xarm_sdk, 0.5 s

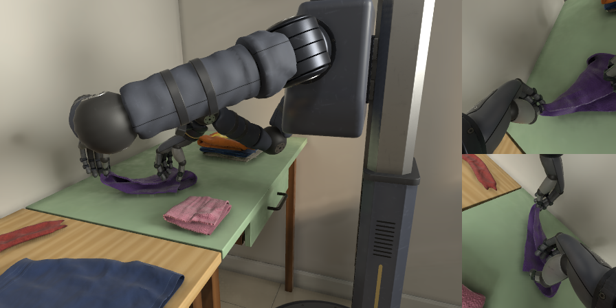R 451 79 850, 4 0 -100, 100 5 4, 31, tips 15 24 124, 21 70 126, 4 70 125, -13 71 122, -28 72 109. L 612 163 875, 0 0 -100, -74 67 0, 0, tips 15 -48 121, 23 -59 127, 3 -53 125, -12 -49 122, -28 -50 109. Base. Camera -70 824 1201, 39 -87 -31, -92 -39 -4
right.set_servo_cartesian([450.6, 79.0, 850.1, 177.5, 0.0, 92.9])
right.set_gripper_position(277)
right.move_thumb(15.2, 23.8, 124.3)
right.move_index(20.8, 70.0, 125.5)
right.move_middle(3.9, 70.2, 124.8)
right.move_ring(-12.9, 70.5, 121.7)
right.move_little(-27.9, 72.4, 109.5)
left.set_servo_cartesian([611.7, 163.0, 874.8, 179.9, -0.2, -132.4])
left.set_gripper_position(0)
left.move_thumb(15.2, -48.1, 121.2)
left.move_index(22.6, -58.7, 126.5)
left.move_middle(3.1, -53.1, 124.8)
left.move_ring(-12.4, -49.1, 121.7)
left.move_little(-27.8, -50.2, 108.9)
base.move(0.0, 0.0, 0.0)

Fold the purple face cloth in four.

right.set_servo_cartesian([452.9, 85.0, 831.3, 179.7, -0.2, 92.5])
right.set_gripper_position(281)
right.move_thumb(15.3, 23.4, 124.3)
right.move_index(20.8, 70.2, 125.5)
right.move_middle(3.9, 70.4, 124.8)
right.move_ring(-12.9, 70.6, 121.7)
right.move_little(-27.8, 72.5, 109.5)
left.set_servo_cartesian([612.3, 163.0, 874.7, 179.9, -0.2, -132.5])
left.move_thumb(20.7, -78.2, 102.0)
left.move_index(19.6, -32.3, 114.1)
left.move_middle(4.5, -42.8, 119.0)
left.move_ring(-12.4, -49.9, 121.7)
left.move_little(-27.7, -50.7, 108.9)
